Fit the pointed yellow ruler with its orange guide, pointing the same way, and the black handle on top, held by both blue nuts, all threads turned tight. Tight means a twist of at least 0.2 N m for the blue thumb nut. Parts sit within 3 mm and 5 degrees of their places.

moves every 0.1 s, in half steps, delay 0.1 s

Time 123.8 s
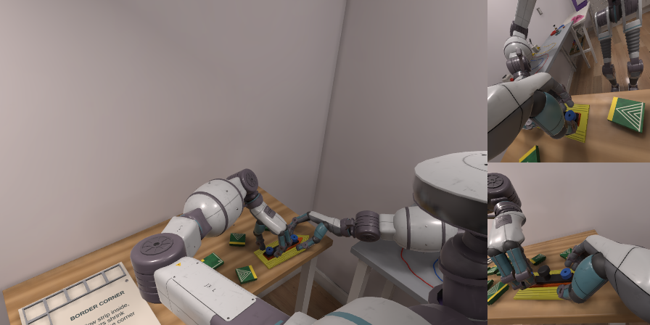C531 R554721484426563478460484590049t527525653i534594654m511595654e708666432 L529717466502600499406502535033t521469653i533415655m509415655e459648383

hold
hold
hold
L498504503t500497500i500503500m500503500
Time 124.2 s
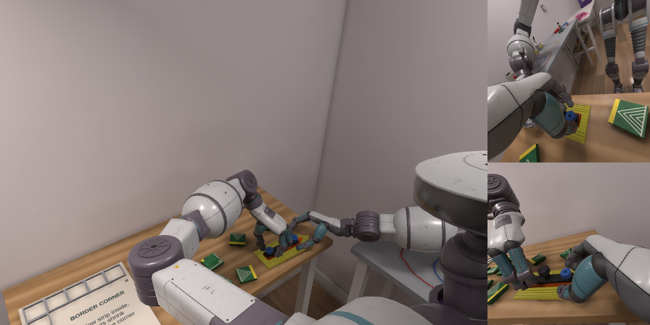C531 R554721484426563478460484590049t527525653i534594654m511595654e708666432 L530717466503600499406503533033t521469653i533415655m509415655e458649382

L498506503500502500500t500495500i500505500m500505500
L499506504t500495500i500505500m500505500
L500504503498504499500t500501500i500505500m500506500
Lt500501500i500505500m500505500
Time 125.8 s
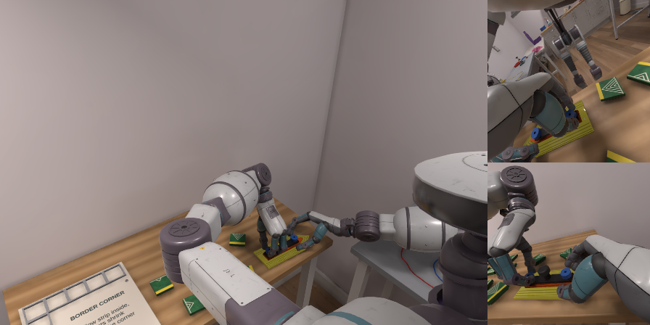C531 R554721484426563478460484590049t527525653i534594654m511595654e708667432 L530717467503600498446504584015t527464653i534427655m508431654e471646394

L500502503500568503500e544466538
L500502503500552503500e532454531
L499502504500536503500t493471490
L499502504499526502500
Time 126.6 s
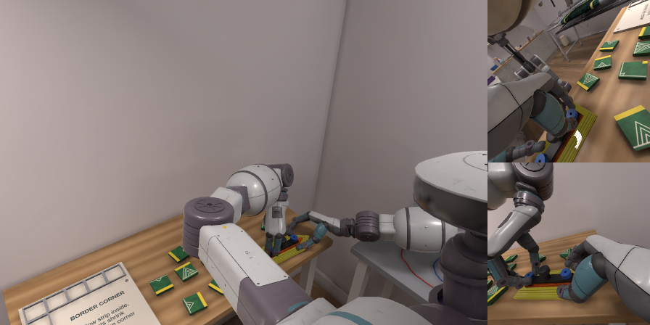C531 R554721484426563478460484590049t527525653i534594654m511595654e708667431 L530717467500600497501503600013t523463653i534425656m508434653e482638403

L498502503500524500500i496521492m500505497
L499502504500526500500
L500502503500494500500
hold
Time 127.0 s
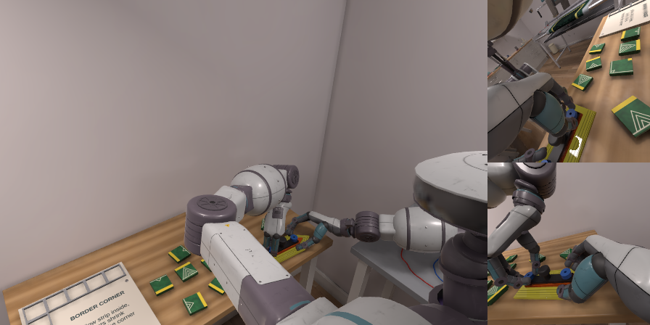C531 R554721484426563479460484590049t528525653i534594654m511594653e708667431 L530717467499600497515503599013t525463653i535425656m508434653e484637404

L498502503498492499500
hold
R501524498 L500502503
L500502503500500500500t496482494i497514495m500503498
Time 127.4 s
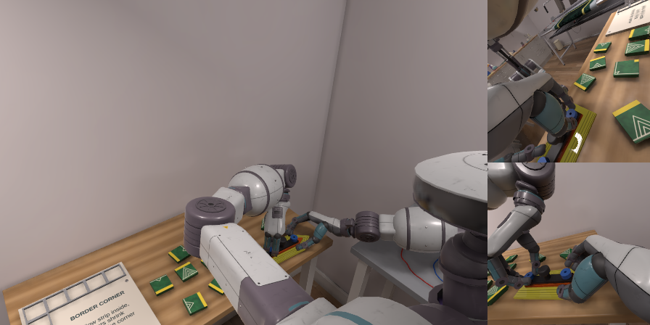C531 R554721484426563479460484590049t528525653i534594654m511594653e708667431 L530717467499600497507503600013t523463653i535425656m508434653e483638404

Rt494497500i500501500m498501501 L500502500498490499500t499496499i499503499m500501500
Rt494495500i500503500m498502501 L501502498500482497500t500501500i500499500m500499500
Rt494494500 L501502498500478497500e488502493
Rt493494500m498503501 L500502500498478499500t500499500i500499500m500499500
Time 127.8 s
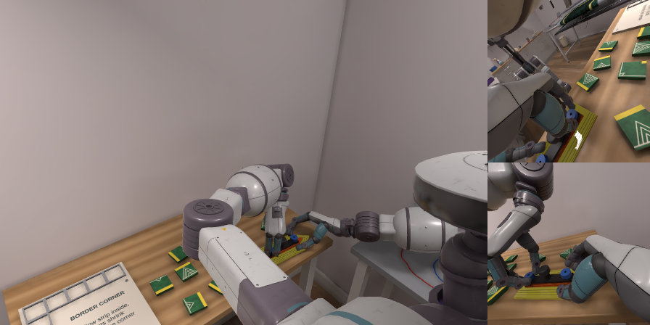C531 R554721484426563478460484590050t528525653i534595654m511595653e708667431 L530717466500600497498503600017t524466653i535424656m508433653e482639403

Rt492493500 L499502502498480499500t499499500i500498500m500498500
R500522500t490492500 L499502502500486500500t500501499i500496500m500496500
R500520500t489490500m497504502 L499498502500490500500t499504499i500492500m500489501
R501514498t488489500 L500488503t499508499i499491499m500484501
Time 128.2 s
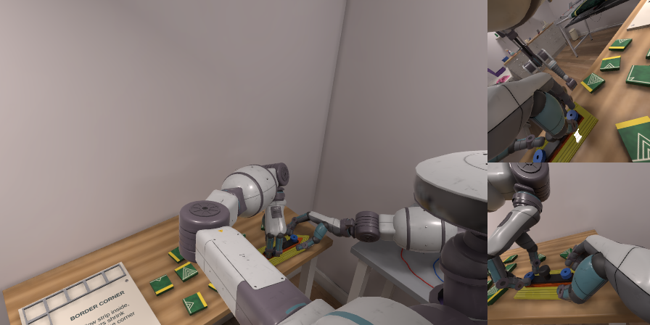C531 R553721484426563478460484590051t527524653i534596654m511595653e708667431 L530717466501600497486503599023t523468653i535421656m508430653e480639402

R501506498t487489500m497505503 L500470503t499511499i499490499m501483501
R503492500t487488500 L500452497t499507500m501488500e484464498
R502470501t488488499m498505502 L496438479t500502501m501494501e469436491
R506448502500504497500t490490499m500501500 L494430459t500498501e455432480
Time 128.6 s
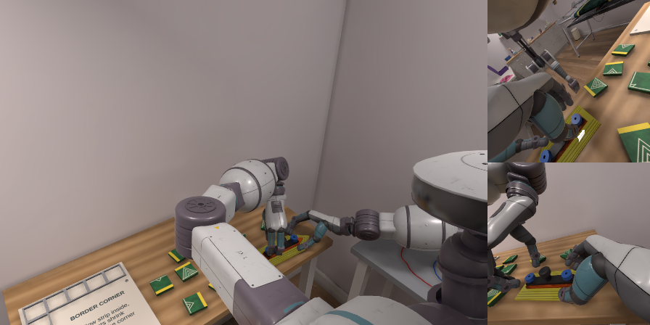C531 R554719484426564478460486591059t520518653i534596654m507599656e708666432 L530710465501600497484503599047t521478653i534410655m509411654e478636401

R519426508497520498500t499498500m502498499e524482486 L490434438t500496500m500499500e443448465
R537426514495536496500t506505501 L489448424e443446460
R557436528494548498500t508507501m501498499 L488452422e444440458
R574456541494554498500 L490454428e450448457
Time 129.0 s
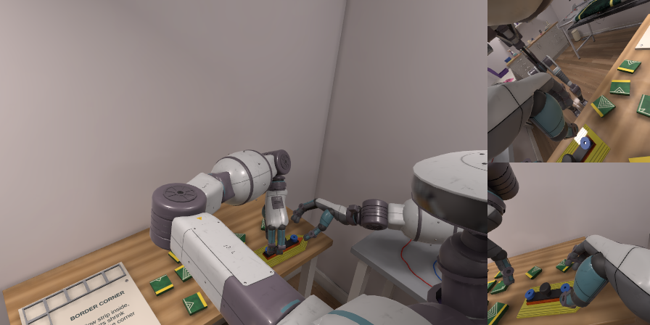C531 R559705487425565489476488596062t517515653i534596654m509598655e713663429 L528697453500600498484502599045t522475653i534410655m509410654e467623395

R584476549492556497500t503503500 L493470441e459476465
R584478552493556499500 L496478461e472486475
R583482550493556499500 L498490480
R583482550493556499500 L498498493
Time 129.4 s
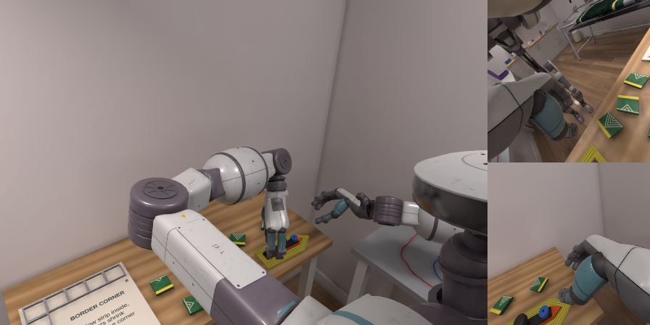C531 R576698498426565515515494599058t521519653i534596654m509597655e719662422 L526690442501600497484503599044t522475653i534410655m509410654e459615388

R583480550493556499500e504498495
R578482547493552499500
R563484537494542501500
R544490525496530499500
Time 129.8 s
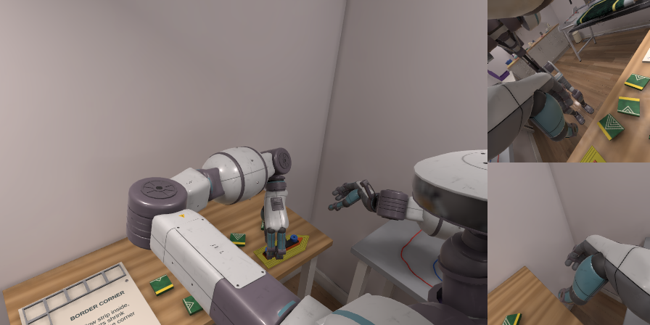C531 R593694508435566538549499587057t521519653i534596654m509597655e721661420 L526690442501600497484503599044t522475653i534410655m509410654e458615388

R521496512498516499500
R506498505
hold
hold
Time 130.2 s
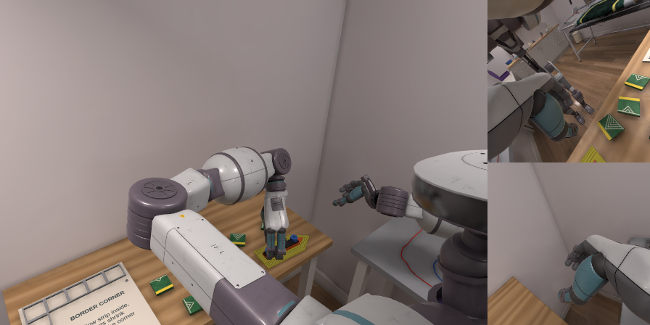C531 R597693511439566543558500582057t521519653i534596654m509597655e720663420 L526690441501600496484504599044t522475653i534410655m509410654e458615388

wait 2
R500504500 L501500498
R499504502
L501500498
hold
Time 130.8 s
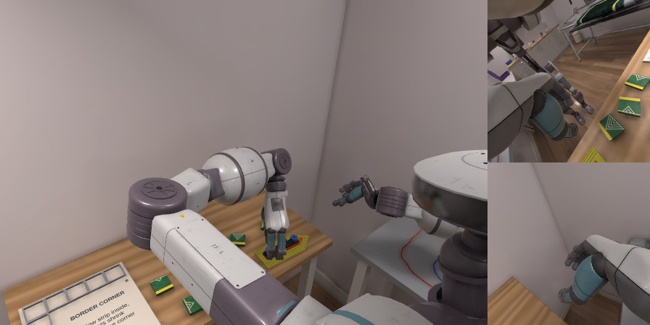C531 R597693511439566543558500582057t521519653i534596654m509597655e720663421 L526690441501600496484504599044t522475653i534410655m509410654e458615388

hold
hold
hold
hold
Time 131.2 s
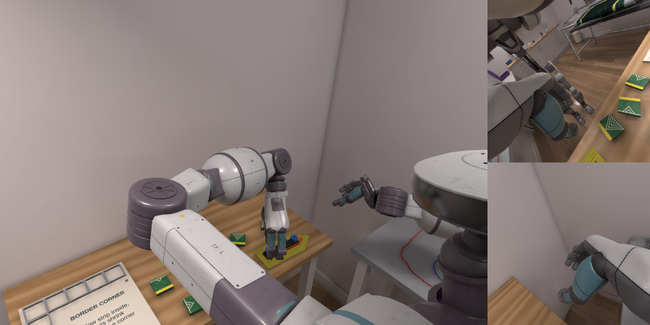C531 R597693511439566543558500582057t521519653i534596654m509597655e720663421 L526690441501600496484504599044t522475653i534410655m509410654e458615388

L500500500
hold
hold
hold
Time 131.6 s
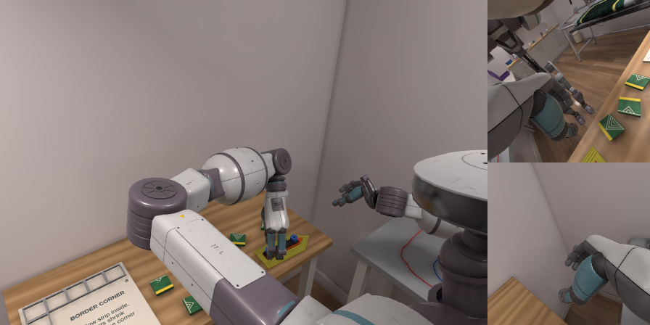C531 R597693511439566543558500582057t521519653i534596654m509597655e720663421 L526690441501600496484504599044t522475653i534410655m509410654e458615388

done
